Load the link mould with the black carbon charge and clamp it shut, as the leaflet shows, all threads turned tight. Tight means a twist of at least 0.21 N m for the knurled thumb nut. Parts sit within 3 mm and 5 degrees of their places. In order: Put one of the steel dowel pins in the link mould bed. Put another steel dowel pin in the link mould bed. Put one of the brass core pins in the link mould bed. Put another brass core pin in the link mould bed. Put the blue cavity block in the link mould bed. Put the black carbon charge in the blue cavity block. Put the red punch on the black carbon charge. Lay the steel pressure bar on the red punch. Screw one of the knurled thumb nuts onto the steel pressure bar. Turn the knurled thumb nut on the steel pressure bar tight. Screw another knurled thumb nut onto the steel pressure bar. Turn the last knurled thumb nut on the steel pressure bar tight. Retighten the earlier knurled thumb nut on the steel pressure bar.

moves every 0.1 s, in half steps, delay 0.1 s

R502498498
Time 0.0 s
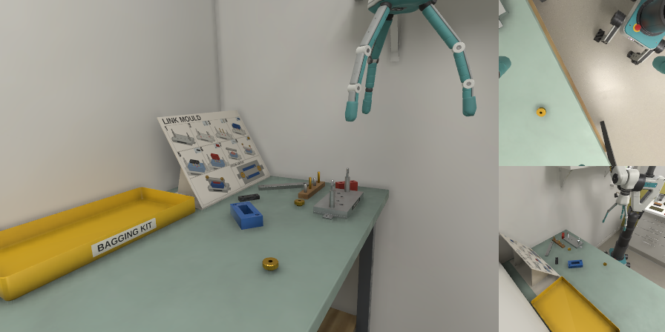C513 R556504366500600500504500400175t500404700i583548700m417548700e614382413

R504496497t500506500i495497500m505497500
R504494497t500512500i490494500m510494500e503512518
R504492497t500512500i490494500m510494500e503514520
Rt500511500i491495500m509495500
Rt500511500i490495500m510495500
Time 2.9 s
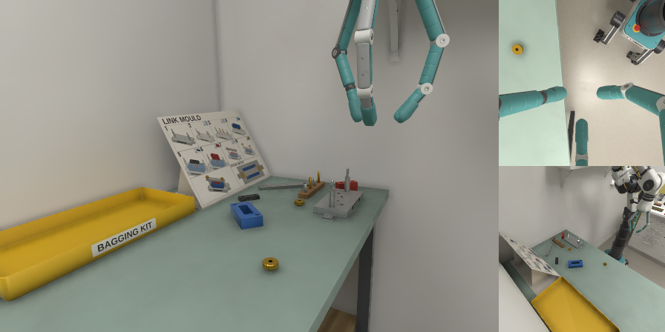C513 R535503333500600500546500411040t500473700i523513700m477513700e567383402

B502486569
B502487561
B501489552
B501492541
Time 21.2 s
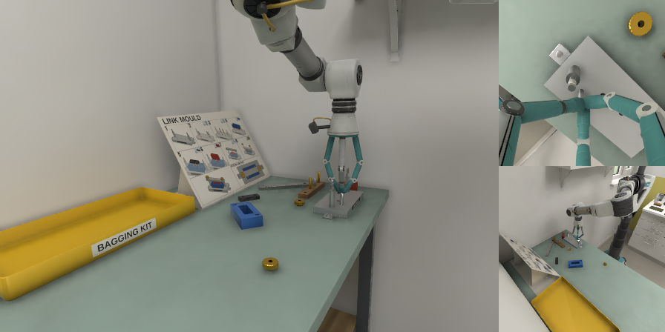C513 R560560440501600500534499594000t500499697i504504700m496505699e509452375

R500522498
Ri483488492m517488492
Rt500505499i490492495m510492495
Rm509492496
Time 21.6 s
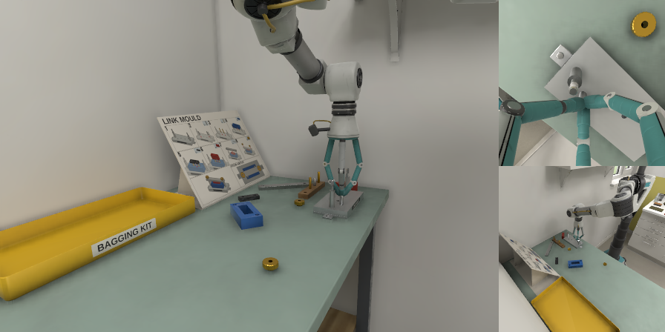C513 R560561439501600500534500594000t500499697i505505700m496505700e509452375

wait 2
R500516502
R500518502
R500522502
R500522502
hold
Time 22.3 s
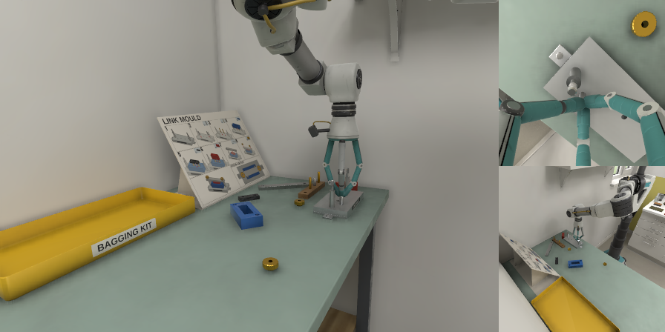C513 R560561440501600500534500594000t500499697i505505700m495505700e509452376

R500520500
hold
hold
R500506500t500502500i492493496m508493496
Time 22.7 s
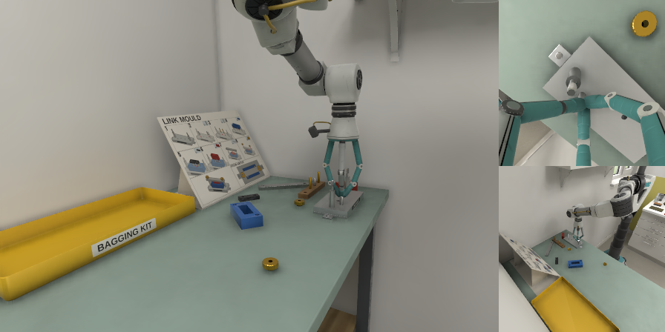C513 R560562440501600500534500594000t500499697i505505700m495506700e509453376

R500490500t500493502i500498498m499497498
R500468500500504502500t500484502i509503499m490503499
R502444498503508504500t500483502i512506500m487506500
R504410501507518505500t500488501i511506501
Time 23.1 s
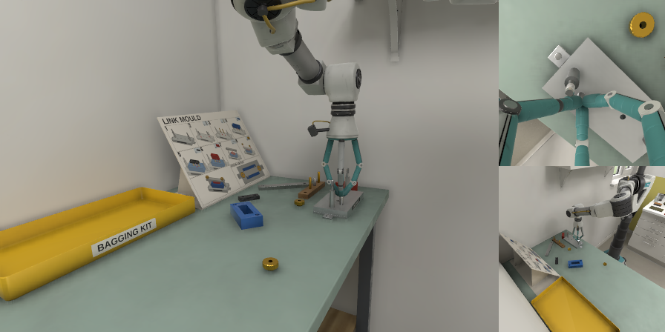C513 R560560440501600500534500594003t500491699i507504699m493504699e509452375

R504392509511526506500
R501404542516536509500
R497434574518542511500
R496482602519546513500
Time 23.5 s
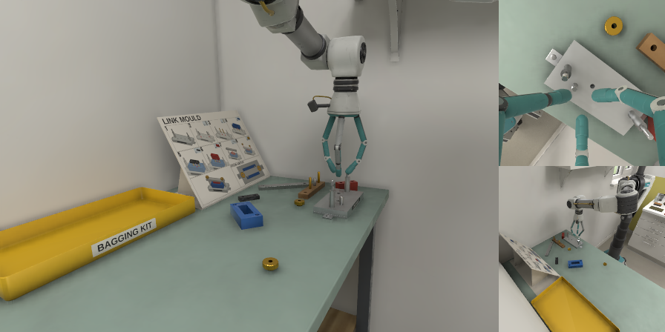C513 R559544443498600506547496588028t500480700i517510700m482510700e508447370

R494520613519546515500
R492544615519546517500
R490552614520546519500
R492552613520542519500
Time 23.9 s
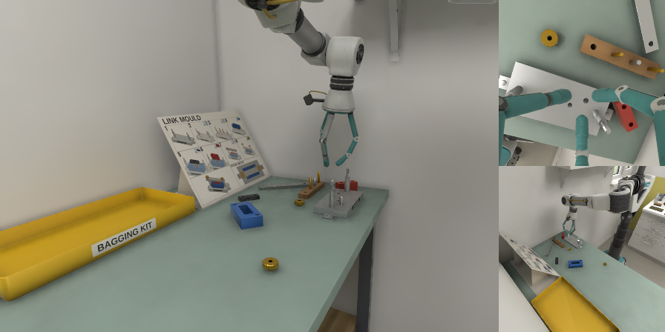C513 R557545462493598518570492571028t500480700i517510700m482511700e510448381

R493550607517536517500
R495542588512526512500
R497530565508516509500
R498516537505508505500
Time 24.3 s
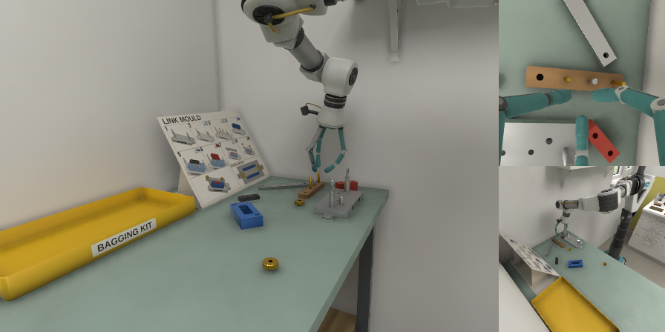C513 R555554482489595530585494552028t500480700i517510700m482511700e514450393

hold
hold
hold
hold
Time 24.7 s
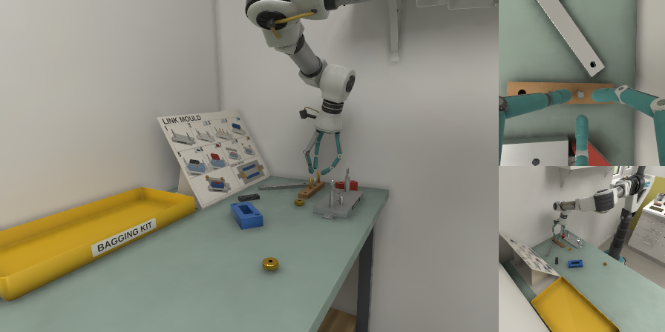C513 R554556487488594532587495549028t500480700i517510700m482511700e515451397

hold
R499506506489500496500
R497516515474500490500
R492526524459498485500
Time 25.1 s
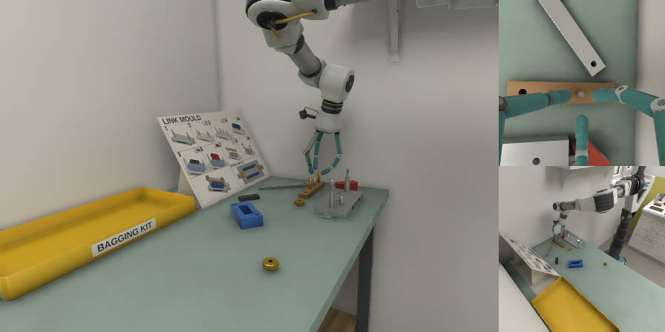C513 R554557487489595529587495549028t500480700i517510700m482511700e516451397

R493532528450498482500
R496534521459500485500
R498532513474500488500
R501520504
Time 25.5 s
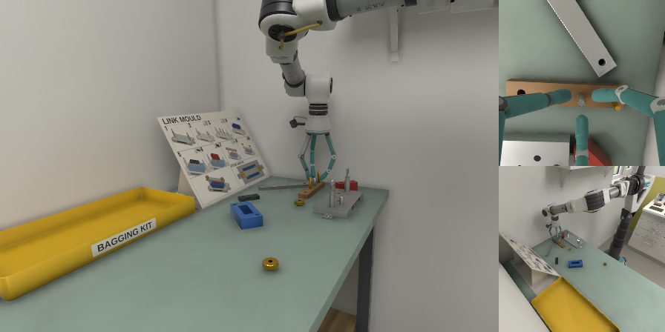C513 R553563490498600503586500550028t500480700i517510700m482511700e522454410

hold
hold
hold
hold
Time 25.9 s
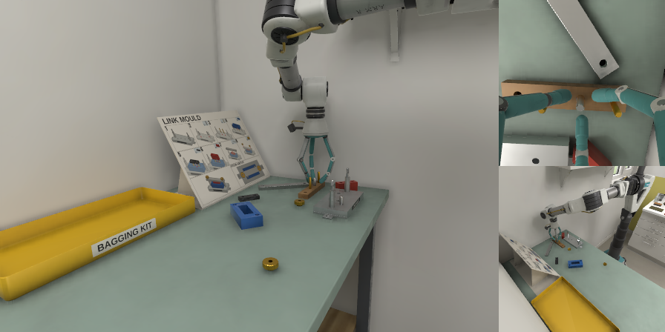C513 R553565490500600500586500551028t500480700i517510700m482511700e524455412

hold
R501498496
hold
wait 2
R501496496500502500500t500503500i497498500m503498500
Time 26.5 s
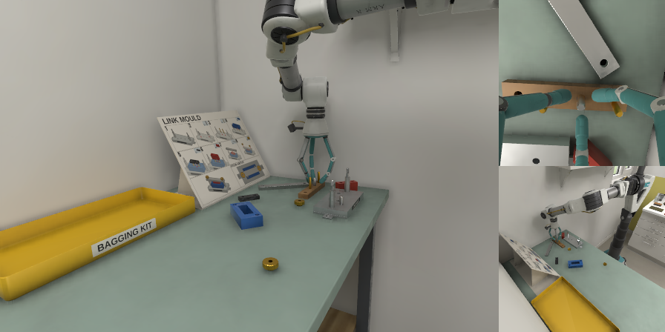C513 R553565490500600500586500551028t500480700i517510700m482511700e524455412

R502496498498504500500t500505500i496497500m508495500
Rt500505500i496497500m505497500
Rt500505500i495497500m505497500
R504498497t500505500i495498500m503498500
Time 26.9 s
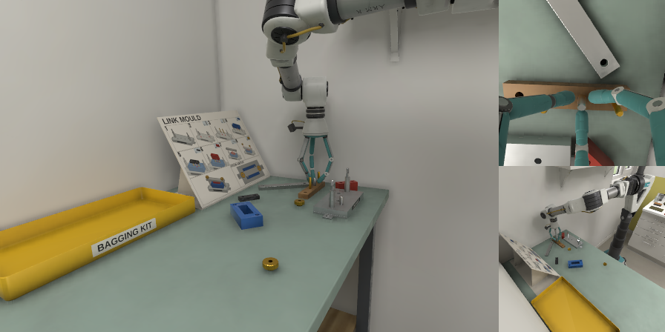C513 R553565490500600500587500549017t500485700i513507700m488507700e524455412

Rt500503499i497498499m504498499
Rt500507498i492495497m510494497
Rt500502499i498499499m502499499
Rt500505499i493497498m506497498
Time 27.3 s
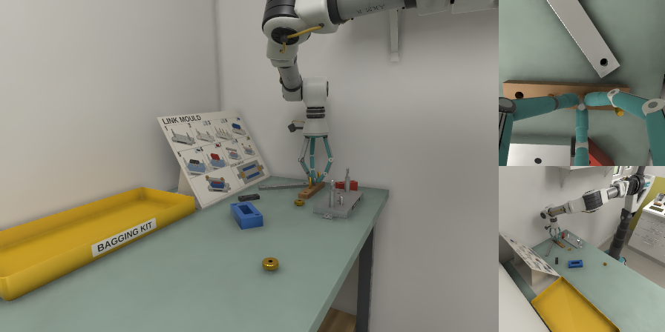C513 R553565489500600499587500549007t500489699i509505699m493504699e524455413

R502494498t500508497i490495496m509495496
R502480498t500507498
R503460495
R508432486
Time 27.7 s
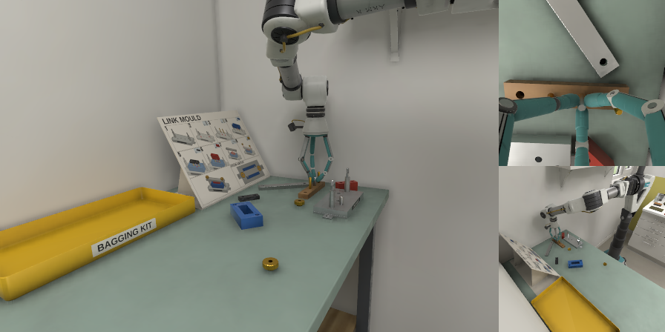C513 R553563489500600499587500549006t500490699i508505698m492505699e523455412

R514410473i492494497
R524402451
R534406429
R543420411500498500500
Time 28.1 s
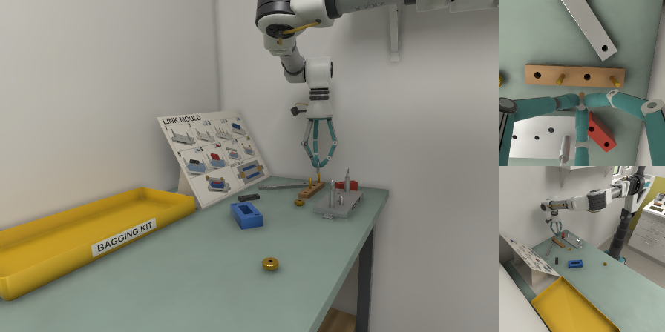C513 R556549484500600500587500549006t500490699i508505699m493504699e520453406

R548442402
R544490407
R539540420
R525578449
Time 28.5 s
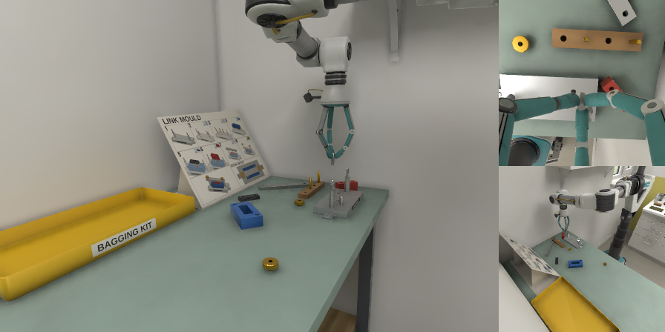C513 R563542468500600501587500550006t500490699i508505699m493504699e515451396

R514592475
R507580493
R502558498
R502530500
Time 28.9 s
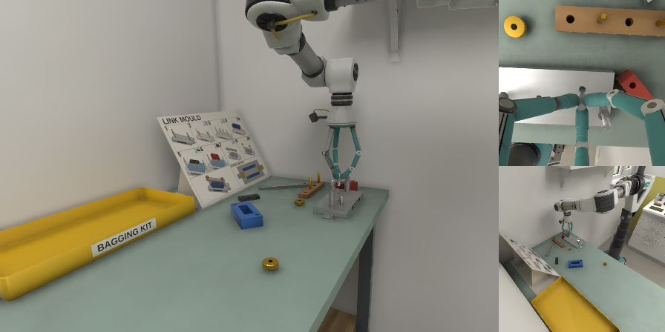C513 R565557464500600500587500550006t500490699i508505699m493504699e515452396

hold
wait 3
R502498498
R502500498
R504504497
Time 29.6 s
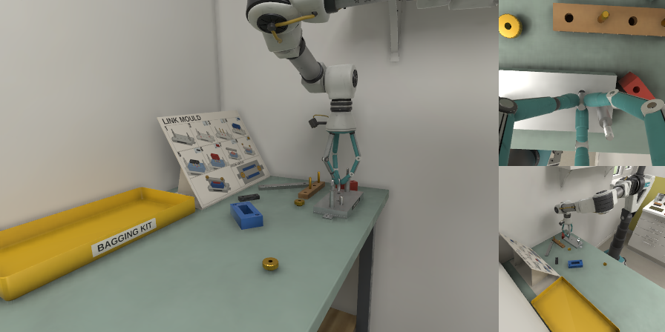C513 R565560464500600500587500550006t500490699i508505699m493504699e516453398

R504508499
R504508499
R502508500
R502506500
